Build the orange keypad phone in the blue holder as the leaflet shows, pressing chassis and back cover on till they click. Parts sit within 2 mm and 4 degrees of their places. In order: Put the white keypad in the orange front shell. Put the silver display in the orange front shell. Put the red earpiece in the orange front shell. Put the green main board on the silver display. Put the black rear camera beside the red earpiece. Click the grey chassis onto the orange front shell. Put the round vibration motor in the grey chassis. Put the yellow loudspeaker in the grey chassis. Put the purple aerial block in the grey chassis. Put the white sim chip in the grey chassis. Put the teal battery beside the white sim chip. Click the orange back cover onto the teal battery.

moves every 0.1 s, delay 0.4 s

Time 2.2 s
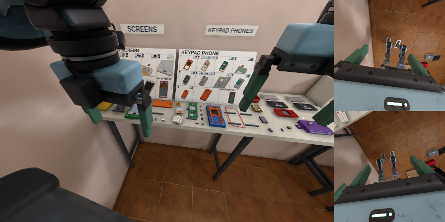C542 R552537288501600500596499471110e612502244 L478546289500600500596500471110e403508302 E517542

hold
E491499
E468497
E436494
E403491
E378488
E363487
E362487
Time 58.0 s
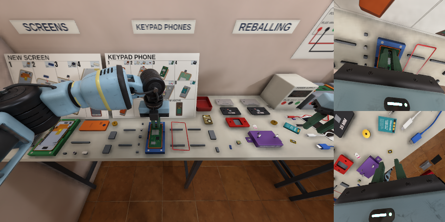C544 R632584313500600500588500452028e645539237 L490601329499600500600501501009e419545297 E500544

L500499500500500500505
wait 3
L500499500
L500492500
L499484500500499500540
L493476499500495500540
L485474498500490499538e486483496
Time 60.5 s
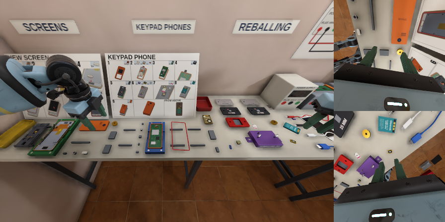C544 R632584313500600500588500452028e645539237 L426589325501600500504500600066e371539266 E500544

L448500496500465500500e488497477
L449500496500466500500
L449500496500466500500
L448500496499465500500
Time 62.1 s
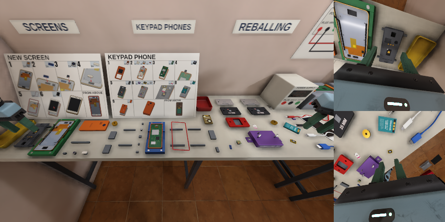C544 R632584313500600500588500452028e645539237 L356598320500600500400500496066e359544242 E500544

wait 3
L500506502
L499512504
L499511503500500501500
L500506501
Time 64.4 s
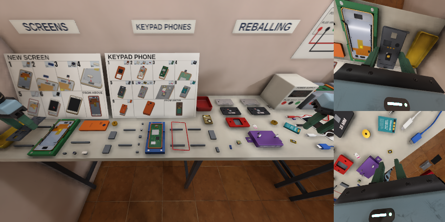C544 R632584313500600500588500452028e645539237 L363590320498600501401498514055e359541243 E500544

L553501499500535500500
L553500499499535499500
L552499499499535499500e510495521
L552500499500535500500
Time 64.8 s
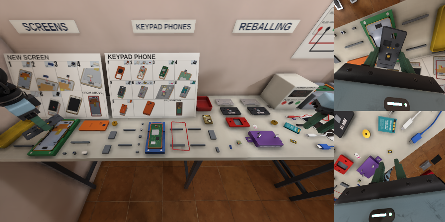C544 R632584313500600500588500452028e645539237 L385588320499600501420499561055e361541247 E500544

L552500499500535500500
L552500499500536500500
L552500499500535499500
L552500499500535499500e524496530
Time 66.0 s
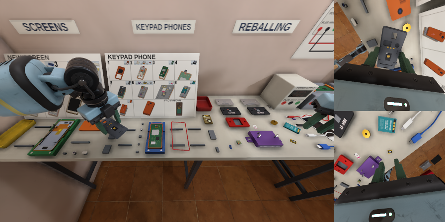C544 R632584313500600500588500452028e645539237 L453589319500600500564500577055e387538282 E500544

L543501500500530500500e536498515
L536505500500524499500
L523513500500516499500
L512522499500509500500
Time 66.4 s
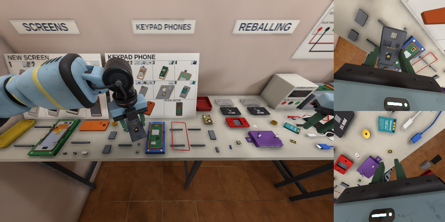C544 R632584313500600500588500452028e645539237 L476589318499600500594501534055e405538292 E500544

L505523500
L502520500
L500511500
hold
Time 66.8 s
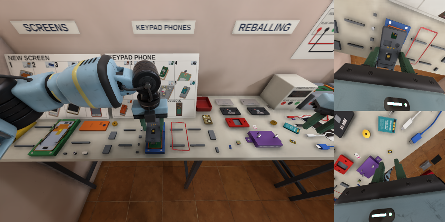C544 R632584313500600500588500452028e645539237 L489593318500600500600500502055e415541296 E500544

hold
hold
hold
hold
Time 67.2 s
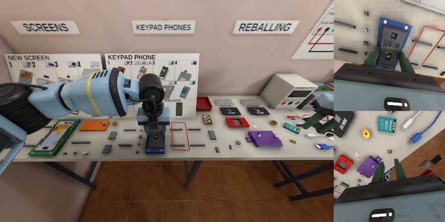C544 R632584313500600500588500452028e645539237 L490600318500600500600500501055e415544296 E500544

hold
L499501500
L499503499500500499500
L500504499
L500504500
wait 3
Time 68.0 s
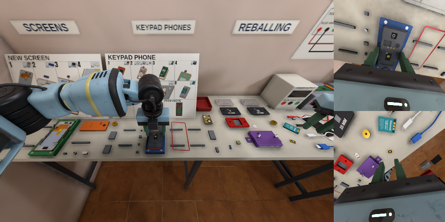C544 R632584313500600500588500452028e645539237 L490601318500600500600500501055e415544296 E500544

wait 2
L500505500
L500509500
L500512500
L500514500
L500514500
L500513500
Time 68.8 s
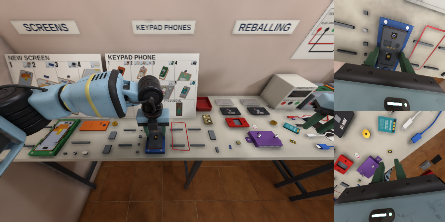C544 R632584313500600500588500452028e645539237 L490601318501600500600499501055e415545296 E500544

L500506500
L500499500
L500497500
hold
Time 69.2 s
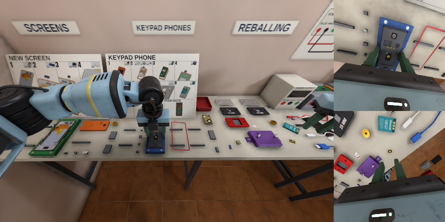C544 R632584313500600500588500452028e645539237 L490601318500600500600500501055e415545297 E500544

L500501500
L500503500
hold
hold
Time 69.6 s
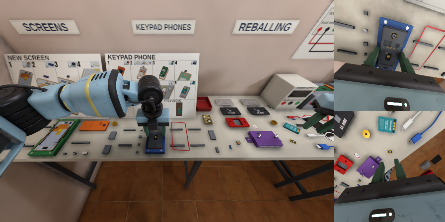C544 R632584313500600500588500452028e645539237 L490601318501600500600499501055e415544296 E500544

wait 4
L500500500500500500510
L500500500500500500505
L500500500
hold
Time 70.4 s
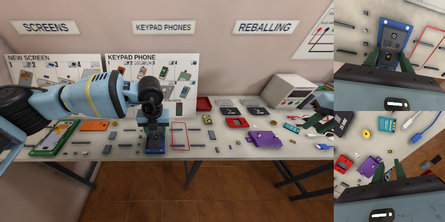C544 R632584313500600500588500452028e645539237 L490601318500600500600500501055e415545296 E500544

L500498500
L499492500
L497485502500500500460
L489482506
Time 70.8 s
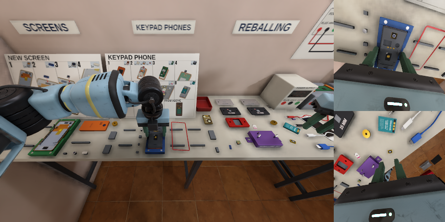C544 R632584313500600500588500452028e645539237 L490601318500600500600500501060e415545296 E500544

L479484510
L470491515
L466498518
L471506515
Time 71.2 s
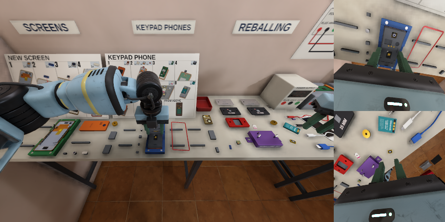C544 R632584313500600500588500452028e645539237 L488596319500600500600500501031e413542295 E500544

L481512509
L491517505
L498517502
L500511500
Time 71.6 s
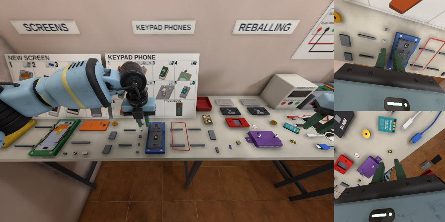C544 R632584313500600500588500452028e645539237 L475594326500600500600500501020e404542292 E500544

hold
hold
hold
hold
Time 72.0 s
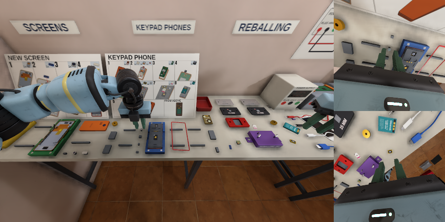C544 R632584313500600500588500452028e645539237 L473601327500600500600500501020e403545291 E500544

hold
hold
L500505501
L499510502
L499509501e501500501
L500505501
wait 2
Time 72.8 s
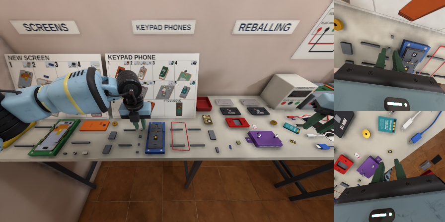C544 R632584313500600500588500452028e645539237 L472602327500600500600500501020e403546292 E500544

L500500500500500501488
hold
hold
L500500500500500500497
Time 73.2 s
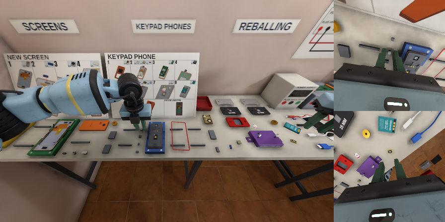C544 R632583313500600500588500452028e645539237 L472603327500600500600500501020e403545291 E500544

L500499499
L500493499
L501486500
L506480500
L513477498
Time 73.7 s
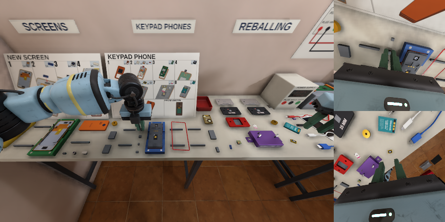C544 R632584313500600500588500452028e645539237 L472603327499600500600501501008e403545292 E500544

L523482497
L531490496
L535497495
L533500496
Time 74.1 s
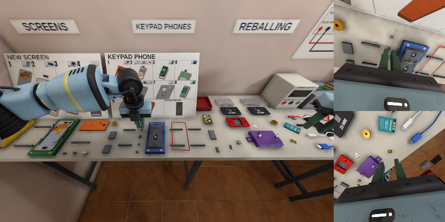C544 R632584313500600500588500452028e645539237 L474597327499600500600501501008e405541292 E500544

L525505497
L516509498
L507513499
L502513500
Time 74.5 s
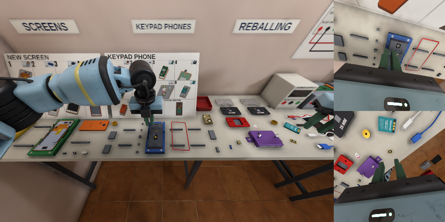C544 R632584313500600500588500452028e645539237 L487593325499600500600501501008e417540296 E500544

L500508500
hold
hold
hold
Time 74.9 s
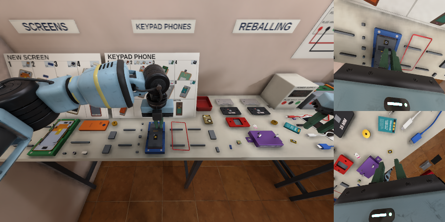C544 R632584313500600500588500452028e645539237 L493597324499600500600501501008e420543297 E500544

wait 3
L500501500
L500502500
L500503500
L500503500
L500502500
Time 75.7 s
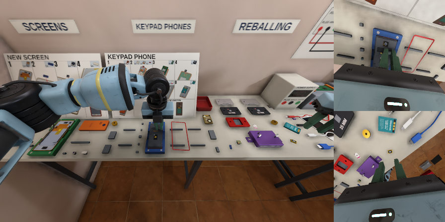C544 R632584313500600500588500452028e645539237 L493598324499600500600501501008e420543297 E500544

hold
hold
hold
hold
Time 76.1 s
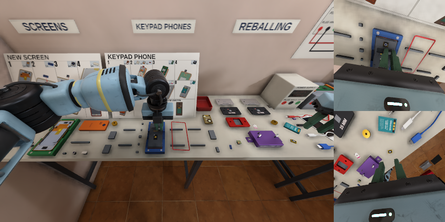C544 R632584313500600500588500452028e645539237 L493599324499600500600501501008e420543297 E500544

R503504501500502500500
R505509502500504500500 L500500500500500500506
R506520502500505500500
R504529501 L500499500
R502529500500502500500 L500492500
R501522500 L499483500500500500540
R500512500 L496474500500498500540
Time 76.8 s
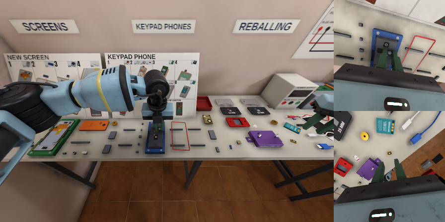C544 R634588313500600500585500448028e645540237 L493599324499600500600501501014e420543297 E500544

L490469501500494500533
L480472503500488500500
L469480504500482500500e475488492
L459489505500476500500e466491488
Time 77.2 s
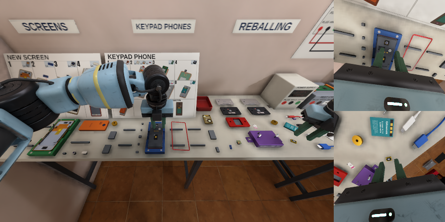C544 R635598313500600500584500446028e645542236 L492593324499600500600501502043e420540297 E500544

L452496506500471500500
L449500506499470499500
L449501506499470500500
L449501507500470500500
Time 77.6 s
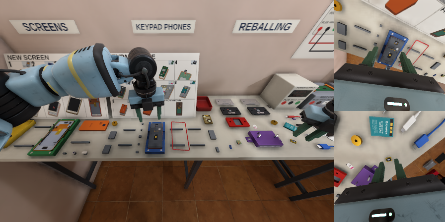C544 R635598313500600500584500446028e645542236 L477584326499600501594500533061e409535294 E500544

L449500507500470500500
L449499506500470500500
L449500506500469500500e472500478
L449500507500469500500e476498479
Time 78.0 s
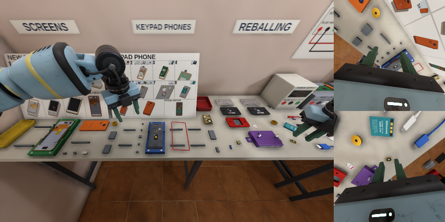C544 R635598313500600500584500446028e645542236 L458584329500600500574500568061e393536286 E500544

L450500507500470500500
L455499506500474500500
L462501504500478500500
L473500503500485501500
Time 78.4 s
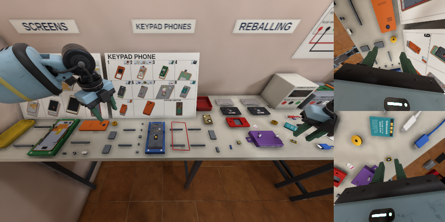C544 R635598313500600500584500446028e645542236 L435584332500600500535500594061e381536276 E500544

L484500502500491501500
L493500501
L498500501500499500500
hold
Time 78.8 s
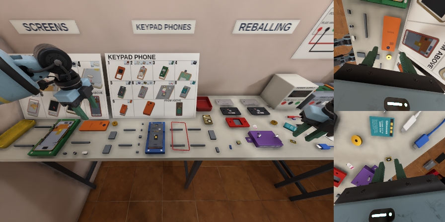C544 R635598313500600500584500446028e645542237 L419584334500600500503500600061e375537270 E500544

hold
R499510500
R497519500
R498518500
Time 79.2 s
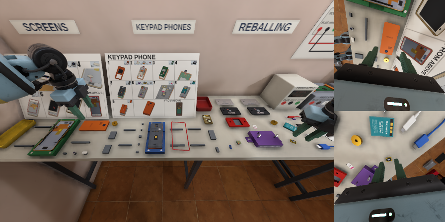C544 R635598313500600500584500446028e645542237 L417584334500600500499500600061e374537269 E500544

R500512501
R500507500
R500504500
R500502500
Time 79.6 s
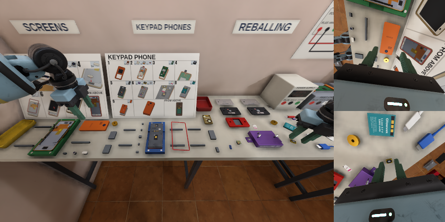C544 R634604313500600500584500446028e645543237 L417584334500600500499500600061e374537269 E500544

hold
hold
R500500500500500500486
hold
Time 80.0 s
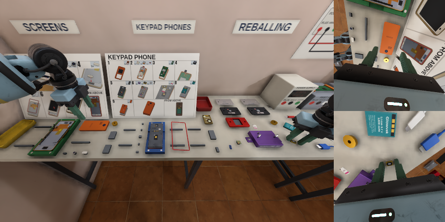C544 R634606313500600500584500446028e645543237 L417584334500600500499500600061e374537269 E500544

hold
R500500500500500500494
hold
hold
R500495500
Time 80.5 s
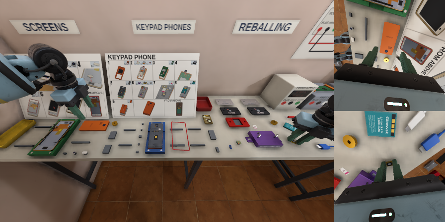C544 R634606313500600500584500446017e645543237 L417584334500600500499500600061e374537269 E500544

R500487500
R497478500500499500500
R493469500
R484468501500498500500
R473473503500497500500
R462483504499496500500e496491513 Le499500500
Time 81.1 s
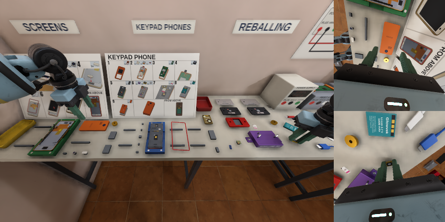C544 R634602313500600500584500446017e645542237 L417584334500600500499500600061e374537269 E500544

R453493504499495500500
R448499504500494500500
R447501504500494500500
R447500505500494501500
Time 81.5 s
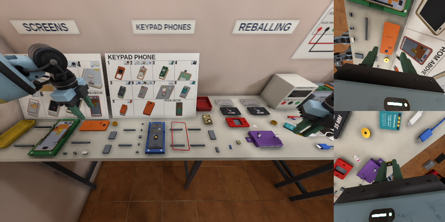C544 R625590314500600500586500449017e644539240 L417584334500600500499500600061e374537269 E500544

R446500505500494501500e486492528
R446500505500494500500
R446499504500494500500
R447500504500493501500
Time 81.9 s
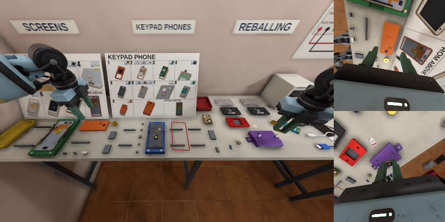C544 R603589316501600500590499457017e640537250 L417584334500600500499500600061e374537269 E500544

R447500504500493501500e476493532
R447500505500494501500e472491533
R447500505500494500500
R447500504500494500500
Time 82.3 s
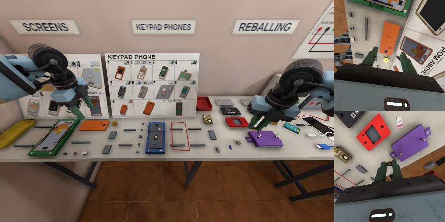C544 R579589317501600500594499466017e632535264 L417584334500600500499500600061e374537269 E500544

R446500504500494500500
R447500504500494501500
R447500504500494501500e460497526
R447500505500494500500e457495524
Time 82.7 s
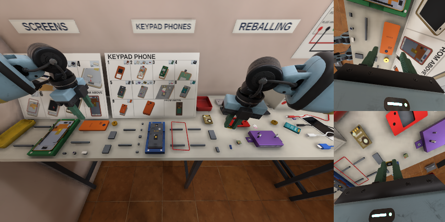C544 R556589319501600500597499475017e619531278 L417583334500600500499500600061e374537269 E500544

R446499505501494500500e456496521
R446500504501494501500e454500519
R447500504500494501500e453501516
R447499504500494500500e451500513
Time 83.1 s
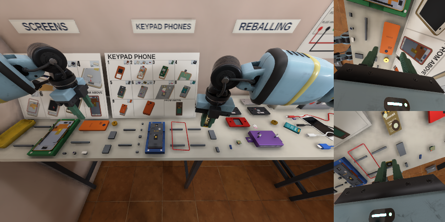C544 R533589321501600499599499484017e601530290 L417584334500600500499500600061e374537269 E500544

R447500504500494500500e450500510
R451501504501494500500
R458501503501495501500
R468506502500496501500
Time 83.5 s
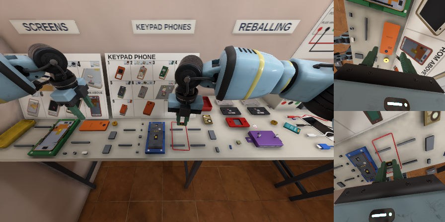C544 R510589323500600500600500492017e579530297 L417584334500600500499500600061e374537269 E500544

R480514502
R490519502
R497519501
R500514500
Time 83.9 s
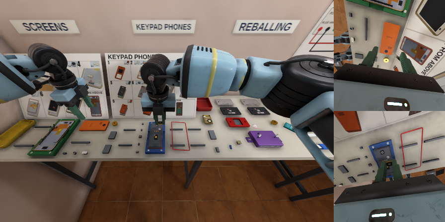C544 R490589324500600500600500501017e562531299 L417584334500600500499500600061e374537269 E500544

hold
R500501500
hold
hold
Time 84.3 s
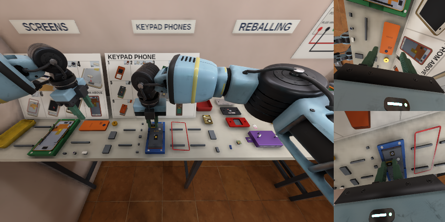C544 R486597324500600500600500502017e559536299 L417584334500600500499500600061e374537269 E500544

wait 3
R501503499
R502506499
R501506500
R500504500
R500502500
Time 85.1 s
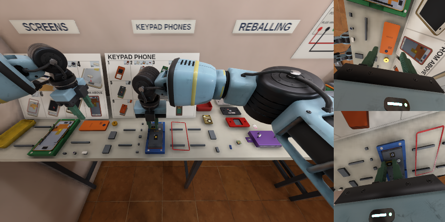C544 R486598324500600500600500502017e559536299 L417584334500600500499500600061e374537269 E500544

hold
hold
hold
hold
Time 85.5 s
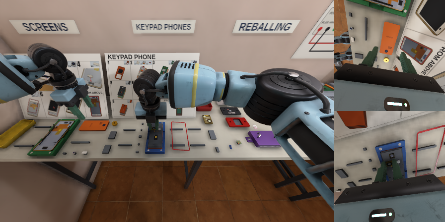C544 R486600324500600500600500502017e559537299 L417584334500600500499500600061e374537269 E500544

hold
R500500500500500500510
R500500500500500500505
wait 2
R500498500
R500492500
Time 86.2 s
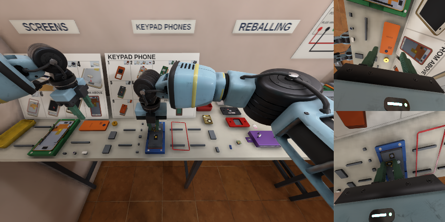C544 R486600324500600500600500502026e559537299 L417584334500600500499500600061e374537269 E500544

R501483500
R504473500
R510468501500500500497
R522471504
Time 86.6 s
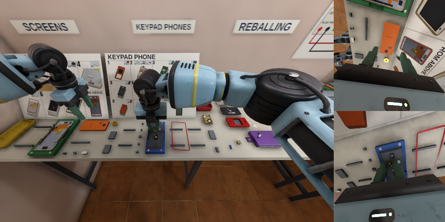C544 R486599324500600500600500502022e559536299 L417584334500600500499500600061e374537269 E500544

R532479505
R542489507500501500500
R549497508e543495494
R553500509500501499500
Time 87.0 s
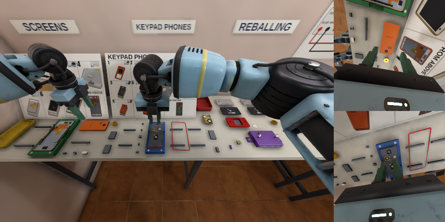C544 R491586325500600500600500502019e564530299 L417584334500600500499500600061e375537269 E500544

R552500508500501499500
R552500508500501500500
R552500508500501500500
R553501509
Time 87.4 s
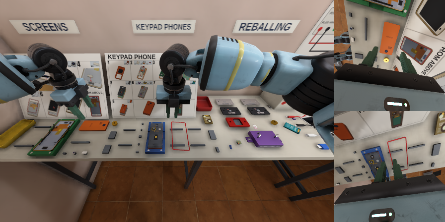C544 R511584328500600500600500500019e582528296 L417584334500600500499500600061e374537269 E500544

R553501509500501500500e534502484
R552500508499502500500e532499482
R552499508
R552500508500501499500
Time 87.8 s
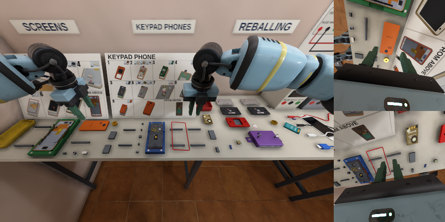C544 R534584332500600501600500499019e600530291 L417584334500600500499500600061e374537269 E500544

R552500509
R552500509500501500500
R553500508500502500500
R553500508
